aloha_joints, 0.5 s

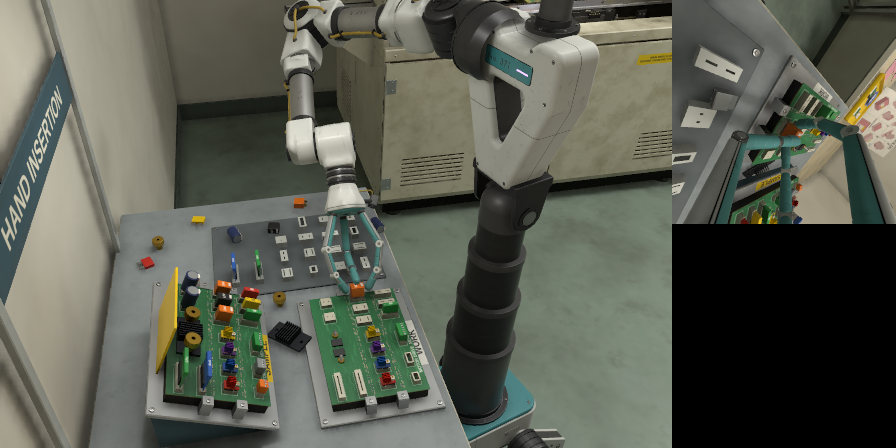R joints 63 68 -100 128 -112 26 165, 329 -34 45, 20 67 -71, 17 69 70, 37, tips 0 21 186, 21 16 200, -22 16 201. Torso joints 430. Base. Camera 757 748 892, -35 -71 -61, -89 45 -1
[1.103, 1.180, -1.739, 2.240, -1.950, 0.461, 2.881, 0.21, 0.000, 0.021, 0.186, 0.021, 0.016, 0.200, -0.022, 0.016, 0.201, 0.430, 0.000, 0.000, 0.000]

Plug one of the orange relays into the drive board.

[1.099, 1.165, -1.732, 2.233, -1.970, 0.484, 2.907, 0.12, 0.000, -0.002, 0.197, 0.021, 0.016, 0.200, -0.021, 0.016, 0.201, 0.429, 0.000, 0.000, 0.000]
